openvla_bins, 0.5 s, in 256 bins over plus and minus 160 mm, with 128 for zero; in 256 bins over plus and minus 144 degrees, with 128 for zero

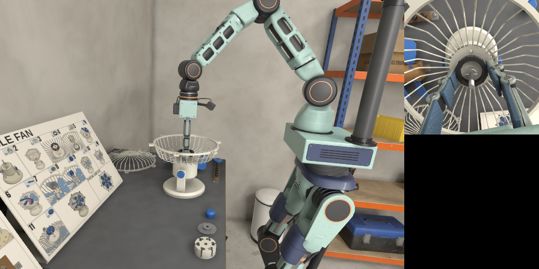R -59 52 904, -6 96 26, 5 26 -96, 57. Base. Camera 449, 7 -96 -26

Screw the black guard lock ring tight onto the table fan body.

128 128 128 125 175 140 87 128 128 128
